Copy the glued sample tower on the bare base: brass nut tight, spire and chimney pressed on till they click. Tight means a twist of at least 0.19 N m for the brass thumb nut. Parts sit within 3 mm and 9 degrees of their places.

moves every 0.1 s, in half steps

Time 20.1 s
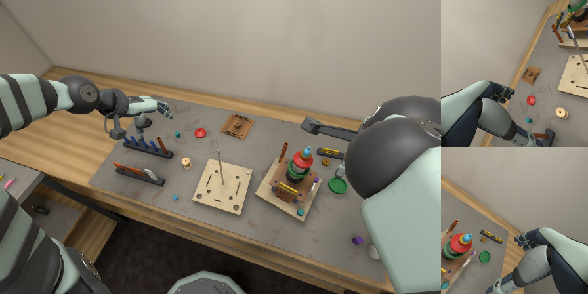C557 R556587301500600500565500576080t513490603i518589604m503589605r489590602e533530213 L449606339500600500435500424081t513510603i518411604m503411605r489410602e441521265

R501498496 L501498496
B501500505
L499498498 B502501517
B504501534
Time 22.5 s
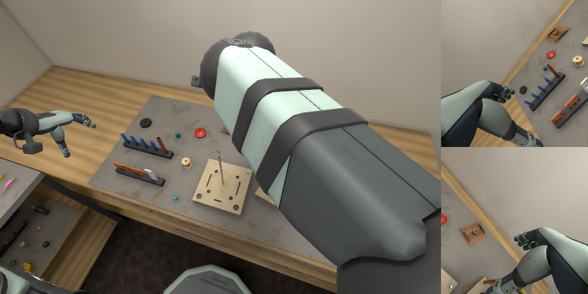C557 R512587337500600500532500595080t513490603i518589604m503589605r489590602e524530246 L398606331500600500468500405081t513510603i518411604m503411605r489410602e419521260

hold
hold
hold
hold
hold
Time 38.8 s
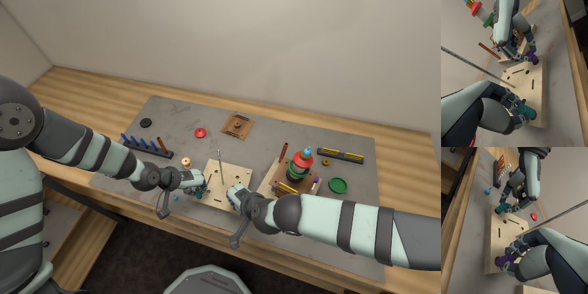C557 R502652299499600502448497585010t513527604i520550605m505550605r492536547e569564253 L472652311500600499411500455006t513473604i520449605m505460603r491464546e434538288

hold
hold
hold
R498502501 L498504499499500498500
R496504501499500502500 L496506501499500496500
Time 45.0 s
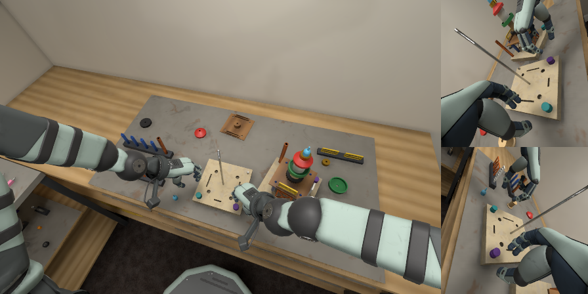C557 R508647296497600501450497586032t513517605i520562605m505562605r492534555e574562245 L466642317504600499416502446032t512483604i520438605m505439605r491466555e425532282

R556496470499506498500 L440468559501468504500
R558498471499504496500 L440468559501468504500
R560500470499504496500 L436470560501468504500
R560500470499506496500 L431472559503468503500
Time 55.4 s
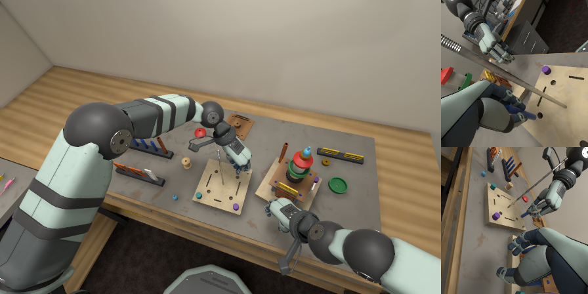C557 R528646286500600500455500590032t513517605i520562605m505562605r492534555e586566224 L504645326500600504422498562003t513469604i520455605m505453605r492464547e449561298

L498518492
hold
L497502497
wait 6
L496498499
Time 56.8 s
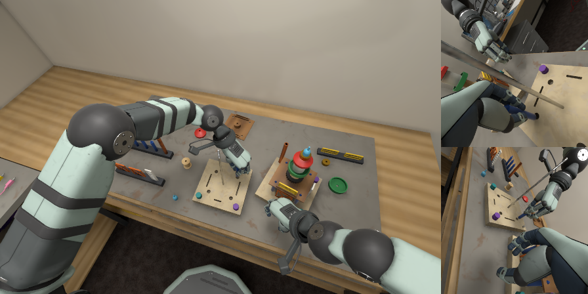C557 R528646286500600500455500590032t513517605i520562605m505562605r492534555e586566224 L504647325500600504422498562003t513469604i520455605m505453605r492464547e450561298

L496504499495502497500
L494508500493500498500
L493506498493498498500
L497502497495500497500
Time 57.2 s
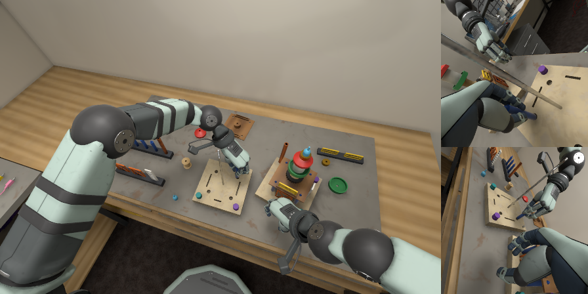C557 R528646286500600500455500590032t513517605i520562605m505562605r492534555e586566224 L503648325502600499422502562003t513469604i520455605m505453605r492464547e448564301

hold
hold
hold
L498502499
L499504498
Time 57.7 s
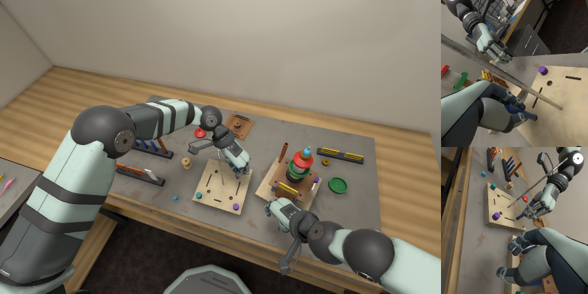C557 R528646286500600500455500590032t513517605i520562605m505562605r492534555e586566223 L504649325503600499422503562003t513469604i520455605m505453605r492464547e448565301

hold
L498502499
hold
R498498499
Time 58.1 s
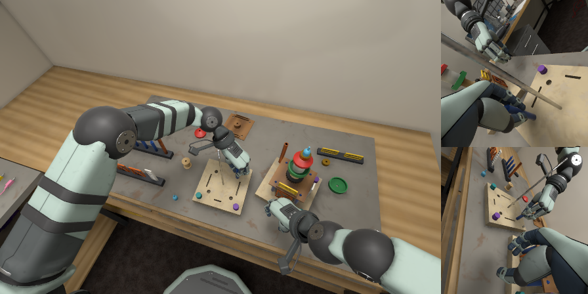C557 R528646286500600500455500590032t513517605i520562605m505562605r492534555e586566223 L504650325503600499422503562003t513469604i520455605m505453605r492464547e448566301

L498500499
L498502499
hold
hold
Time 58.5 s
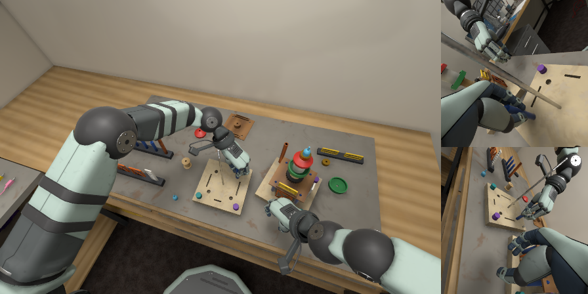C557 R528646286500600500455500590032t513517605i520562605m505562605r492534555e586566223 L504650325503600499422503562003t513469604i520455605m505453605r492464547e448566302

L498500499
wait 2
L498502499
L497504497
L497506497
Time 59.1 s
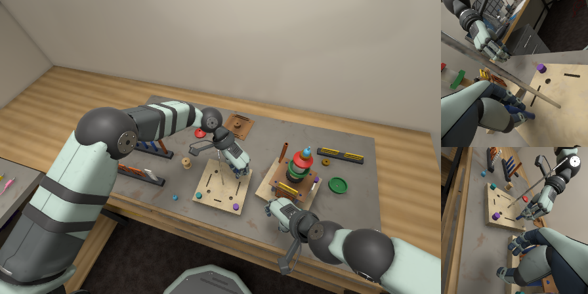C557 R528646286500600500455500590032t513517605i520562605m505562605r492534555e586566223 L504650325503600499422503562003t513469604i520455605m505453605r492464547e448567302

L497506497
L498506499
L498506499
hold
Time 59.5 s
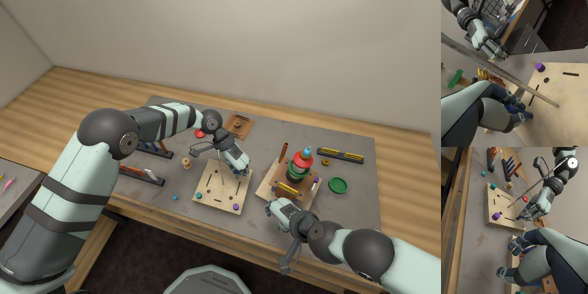C557 R528646286500600500455500590032t513517605i520562605m505562605r492534555e586566223 L504652325503600499422503562003t513469604i520455605m505453605r492464547e449567302

Lt500490497i499505499m500506498
Lt500497499i500502499m500502499
Lt500501500i500500499m500499500
Li500499500
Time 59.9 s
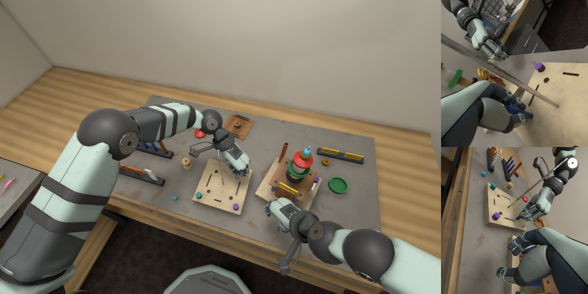C557 R528646286500600500455500590032t513517605i520562605m505562605r492534555e586566224 L504652325503600499422503562004t512471604i520455605m505452605r492464547e449567302

Li500498500m500499500
L498500499t500501500m500499500
Lt500503500i500497500m500497500
Lt500507500i501490500m500493500r500501502
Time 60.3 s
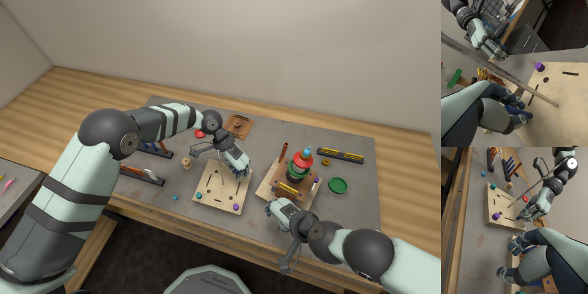C557 R528646286500600500455500590032t513517605i520562605m505562605r492534555e586566223 L504652325503600499422503562010t512473604i520452605m505449605r492464547e449568302

Lt500508500i499488500m500491500r500501504
Lt500505500i499491500m500494500r500501504
Li499496500r500501505
Lr500501505
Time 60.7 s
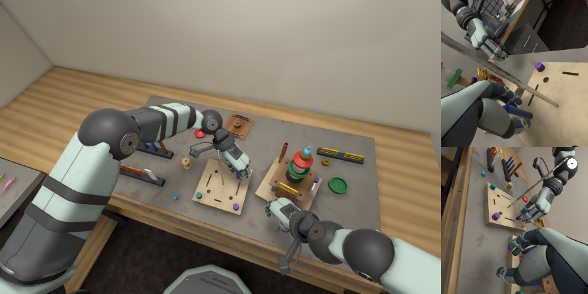C557 R528646286500600500455500590032t513517605i520562605m505562605r492534555e586566223 L504652325503600499422503562024t512479604i520442605m505442605r492466552e449568302

hold
hold
Lr500500501
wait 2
L498488499
L495476497501500502500
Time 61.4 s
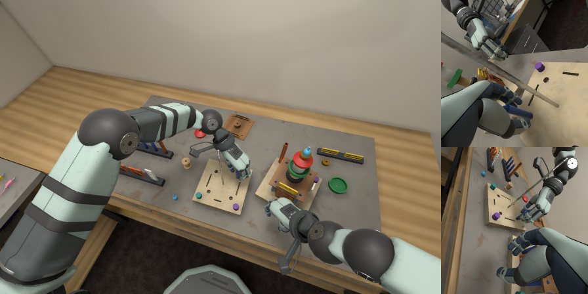C557 R528646286500600500455500590032t513517605i520562605m505562605r492534555e586566223 L504652325502600499422503562024t512479604i520442605m505442605r492466555e448567302

L497466497
L499458498503498503500
L500446500
L497438505
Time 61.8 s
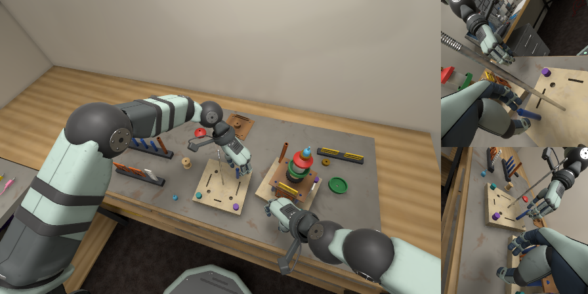C557 R528646286500600500455500590032t513517605i520562605m505562605r492534555e586566223 L504643325500600500421500562024t512479604i520442605m505442605r492466555e448561299

L486440516500494500500
L471446531500486500500t500501500m500499500
L451460547500476500500
L435476558499468498500i500499500
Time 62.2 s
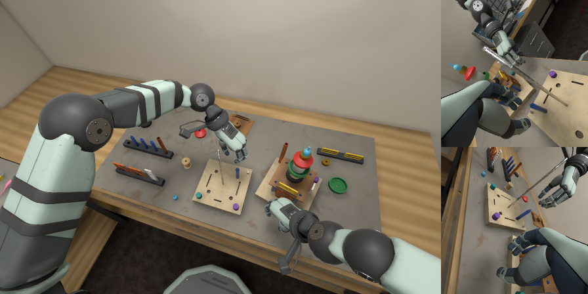C557 R528646286500600500455500590032t513517605i520562605m505562605r492534555e586566224 L500633330500600500417500556025t512479604i520442605m505442605r492466555e442556299

L433482563499466498500
L434484562500466500500t500501500i500499500m500499500
L431488557501466502500i500499500
L425492552500464500500
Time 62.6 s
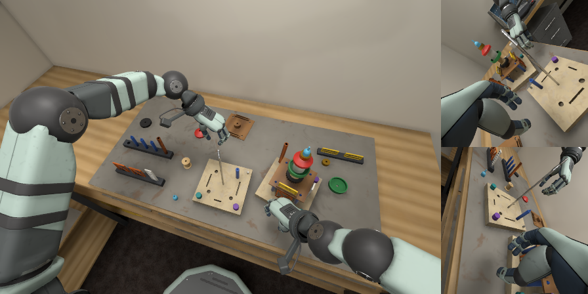C557 R528646286500600500455500590032t513517605i520562605m505562605r492534555e586566223 L485629345501600500405501531027t512480604i520441605m505441605r492466555e431555301

L430494539500464500500
L438496530500462500500
L442494523500462500500
L441494521500462500500
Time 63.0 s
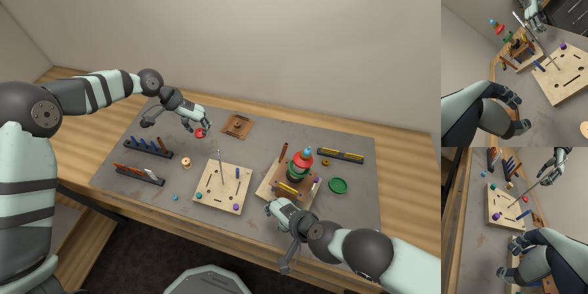C557 R528646286500600500455500590032t513517605i520562605m505562605r492534555e586566223 L472628353501600500400501505028t512481604i520441605m505440605r492466555e424550300

L440496521500464500500
L437496520500464500500
L437496520500462500500
L439494519502462501500
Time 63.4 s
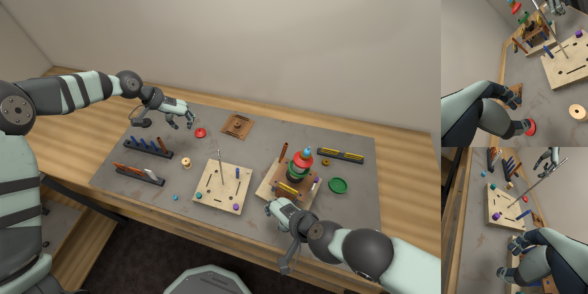C557 R528646286500600500455500590032t513517605i520562605m505562605r492534555e586566223 L459628358501600500402501478028t512481604i520441605m505440605r492466555e418546297

L438492517502462501500
L437492514500464500500
L439492513500462500500
L442492514500462500500
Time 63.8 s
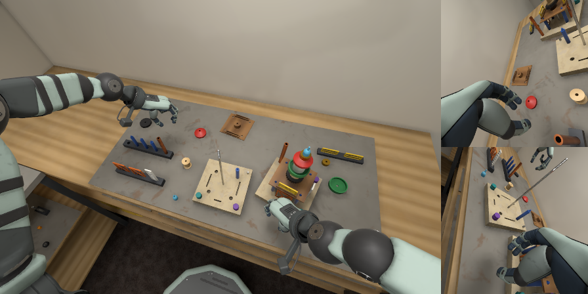C557 R528646286500600500455500590032t513517605i520562605m505562605r492534555e586566223 L446626362501600500412501452028t512481604i520441605m505440605r492466555e414542293

L444494516500464500500
L442496516500464500500
L443500512500464500500
L442504508501462502500
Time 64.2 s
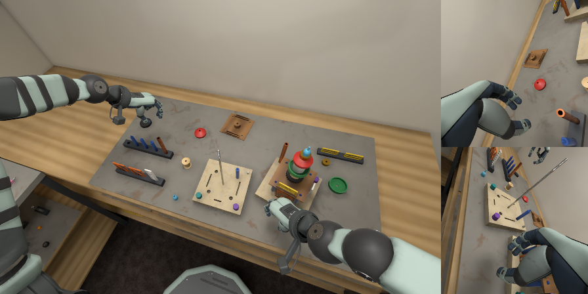C557 R528646286500600500455500590032t513517605i520562605m505562605r492534555e586566224 L434626365501600500428501431028t512481604i520441605m505440605r492466555e411540291

L437508503501462502500
L431510499500464500500
L424516490500462500500
L423520484500464500500
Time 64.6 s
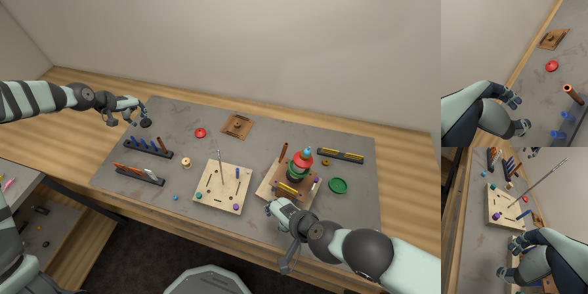C557 R528646286500600500455500590032t513517605i520562605m505562605r492534555e586566224 L420629365500600500450500414028t512481604i520441605m505440605r492466555e408538289

L431526482500466500500
L443534483500470500500
L466540489501482502500
L486546494
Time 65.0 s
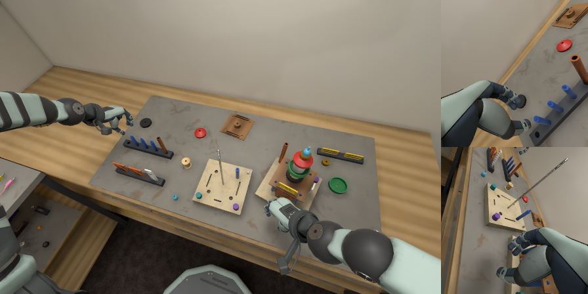C557 R528646286500600500455500590032t513517605i520562605m505562605r492534555e586566224 L408635363500600500468501405028t512481604i520441605m505440605r492466555e405539289

L497540497
L498528499500500500500
L499512498
hold
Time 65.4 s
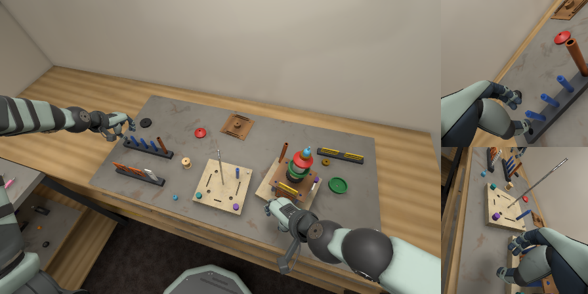C557 R528646287500600500455500590032t513517605i520562605m505562605r492534555e586566224 L407642363500600500469500405028t512481604i520441605m505440605r492466555e404543292

hold
L499498498
hold
L499500498
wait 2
